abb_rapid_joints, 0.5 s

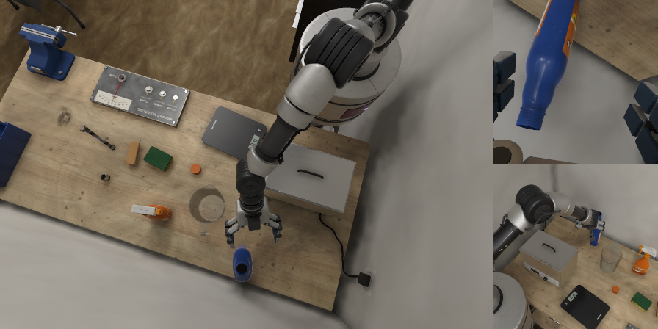R joints 67 49 85 58 30 -94, 390 -567 211, 56 -23 -80, 35 94 -3, 120. Torso joints 230. Camera 350 -570 1108, -19 10 -98, 46 89 0
MoveAbsJ [66.8,49.2,85.1,57.6,30.0,-94.1], vmax, fine, tool0;
g_MoveTo 119.9;
Set_torso [230.2];

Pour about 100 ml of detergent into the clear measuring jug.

MoveAbsJ [69.6,57.2,80.7,83.8,30.6,-115.3], vmax, fine, tool0;
g_MoveTo 120.0;
